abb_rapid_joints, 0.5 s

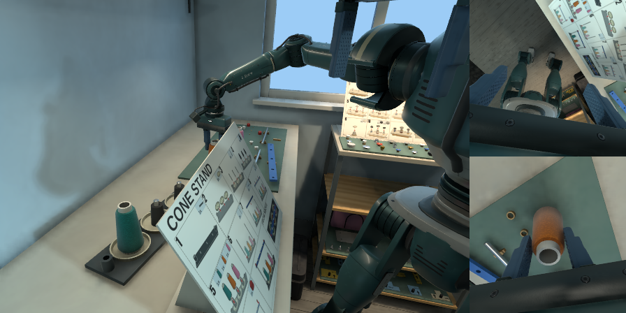R joints 66 100 -89 89 -87 68 -45, 286 -614 920, -1 -1 -100, 56 -83 1, 45. L joints 127 13 -89 92 -53 97 -98, 352 -9 1257, 0 0 -100, 0 -100 0, 110. Torso joints 454. Base. Camera 635 187 1295, -43 -80 -42, -89 46 3
T_ROB_R: MoveAbsJ [66.2,99.7,-89.4,89.5,-86.5,67.7,-44.7], vmax, fine, tool0;
T_ROB_R: g_MoveTo 44.6;
T_ROB_L: MoveAbsJ [127.1,13.5,-89.0,92.5,-53.3,97.4,-98.2], vmax, fine, tool0;
T_ROB_L: g_MoveTo 110.0;
Set_torso [454.4];
Set_base [0.0,0.0,0.0];

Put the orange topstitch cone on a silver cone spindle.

T_ROB_R: MoveAbsJ [67.2,101.2,-86.0,90.9,-86.7,72.0,-44.5], vmax, fine, tool0;
T_ROB_R: g_MoveTo 32.3;
T_ROB_L: MoveAbsJ [127.1,13.6,-88.9,92.6,-53.3,97.4,-98.2], vmax, fine, tool0;
Set_base [0.1,0.2,0.0];
